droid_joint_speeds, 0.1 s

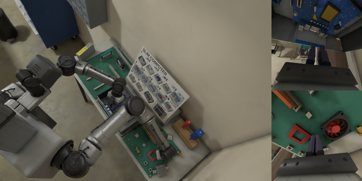R joints 88 1 117 103 -81 -64 32, 360 -556 30, 0 0 -100, 67 -75 0, 1. L joints 81 -2 -96 75 114 -87 -108, 416 -122 118, -53 -5 -85, -2 -100 7, 12. Torso joints 345. Base. Camera 93 -423 1254, 40 19 -90, 57 -82 8

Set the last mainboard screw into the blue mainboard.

[0.32, 0.04, 0.07, 0.12, -0.56, -0.68, 0.37, 1.00, -0.15, 0.14, 0.23, 0.45, -0.50, 0.62, -0.69, 0.84, 0.000, 0.000, 0.000, 0.00]
